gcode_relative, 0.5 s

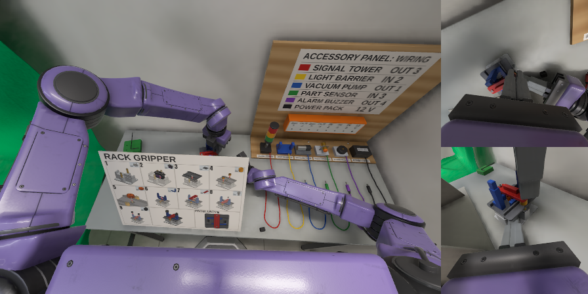R 453 15 871, 47 77 -42, 85 -52 0, 0. L 499 25 925, 0 -1 -100, -52 -86 1, 6. Base. Head 1 58. Camera 118 2 1537, 54 1 -84, 3 -100 0

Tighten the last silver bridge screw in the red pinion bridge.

T1 G91 G1 X0.0 Y0.0 Z0.0 A0.0 B0.0 C0.0 S0.4
T2 G91 G1 X-7.9 Y-4.6 Z0.1 A0.0 B0.0 C-57.5 S0.5
